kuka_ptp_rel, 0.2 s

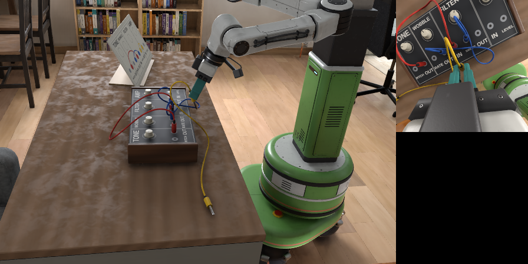R joints -133 87 102 121 -93 -63 33, 509 310 131, 36 -11 -93, -31 -95 -1, 13. Torso joints 408. Base. Camera 667 1435 655, -13 -85 -50, -99 12 6

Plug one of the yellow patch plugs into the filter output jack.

PTP_REL {A1 -3.65, A2 -4.38, A3 0.87, A4 8.79, A5 8.12, A6 5.90, A7 -14.12}
GRIP(0.0)
